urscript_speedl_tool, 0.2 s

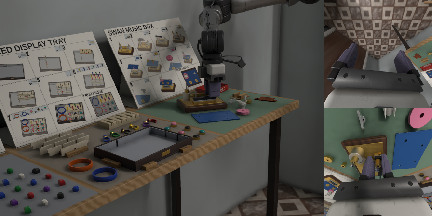R 157 421 1550, 0 100 0, 30 0 -95, 21. L 698 247 1419, 0 100 0, -99 0 14, 94. Base. Camera 479, -1 29 96, 100 3 0

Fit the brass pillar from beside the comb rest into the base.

speedl(in_tool([0.000, 0.000, 0.000, 0.00, 0.00, 0.00]), a=5) # right
rq_move(184) # right
speedl(in_tool([0.000, 0.000, 0.000, 0.00, 0.00, 0.00]), a=5) # left
rq_move(0) # left
set_base([0.000, 0.000, 0.00])
